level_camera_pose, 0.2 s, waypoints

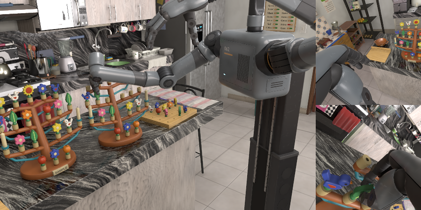R -334 445 1447, 8 98 17, -40 -12 91, 3, tips 16 31 124, 24 57 125, 6 44 67, -13 42 59. L 35 102 755, -10 94 33, 99 7 11, 96, tips 17 13 122, 29 -106 123, 6 -107 125, -18 -107 121. Base. Camera 743, -1 35 94, 100 3 0
R416611612508598517460488591003t500500500i500500500m500500500r500500500 L509526439490594533599507511096t500500500i500500500m500500500r500500500 B500500500

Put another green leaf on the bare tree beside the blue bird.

R416611612508598517460488591012t501494500i501509500m500500502r500499502 L509525438
